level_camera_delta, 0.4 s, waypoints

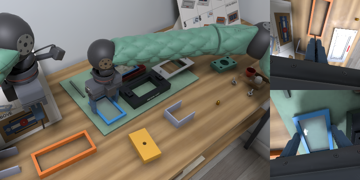R -65 640 573, 0 100 0, 77 0 64, 75. L -201 469 384, 4 100 2, 53 -1 -85, 4. Base. Camera 667, 4 70 71, 100 -6 0

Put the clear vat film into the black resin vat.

R501467501500502500487 L500500500500500500496 B500500500
